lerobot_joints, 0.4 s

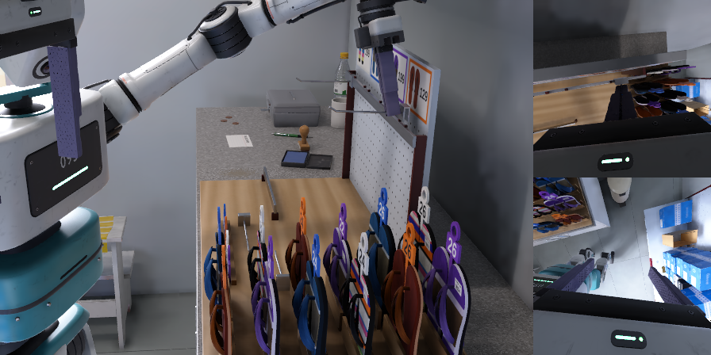R joints -2 140 39 86 -35 115 -151, 311 -311 1345, 0 0 -100, 0 -100 0, 128. L joints 128 33 -115 36 -61 99 25, 603 377 1252, 24 -14 -96, 36 -91 22, 3. Torso joints 392. Base. Camera 702 -836 1572, -25 90 -36, 96 28 1
{"right_j1.pos": -2.1, "right_j2.pos": 140.1, "right_j3.pos": 39.1, "right_j4.pos": 86.3, "right_j5.pos": -35.2, "right_j6.pos": 115.1, "right_j7.pos": -150.8, "right_grip.pos": 100, "left_j1.pos": 127.7, "left_j2.pos": 33.2, "left_j3.pos": -114.5, "left_j4.pos": 35.8, "left_j5.pos": -61.4, "left_j6.pos": 99.3, "left_j7.pos": 25.1, "left_grip.pos": 2, "t1.pos": 391.6, "forward.pos": 0.0, "left.pos": 0.0, "turn_left.pos": 0.0}

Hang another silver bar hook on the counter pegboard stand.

{"right_j1.pos": -2.4, "right_j2.pos": 140.2, "right_j3.pos": 39.2, "right_j4.pos": 86.1, "right_j5.pos": -35.2, "right_j6.pos": 115.1, "right_j7.pos": -150.9, "right_grip.pos": 100, "left_j1.pos": 126.8, "left_j2.pos": 36.3, "left_j3.pos": -114.6, "left_j4.pos": 41.5, "left_j5.pos": -61.9, "left_j6.pos": 96.3, "left_j7.pos": 26.9, "left_grip.pos": 0, "t1.pos": 391.6, "forward.pos": 0.0, "left.pos": 0.0, "turn_left.pos": 0.0}
